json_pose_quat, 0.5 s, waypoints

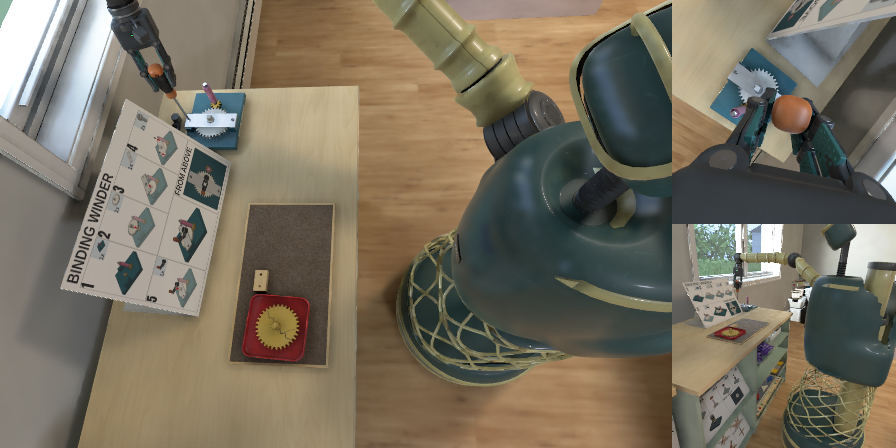R 894 -403 950, -10 31 -94, 94 33 1, 31. Base. Camera 395 270 1668, 8 -37 -93, -100 -2 -8
{"arm": {"position": [0.894, -0.403, 0.950], "rotation": [0.132, -0.568, -0.806, -0.102], "gripper": 0.031}, "base": [0.000, 0.000, 0.000]}

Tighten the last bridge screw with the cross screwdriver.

{"arm": {"position": [0.891, -0.404, 0.946], "rotation": [0.111, -0.719, -0.675, -0.121], "gripper": 0.023}}
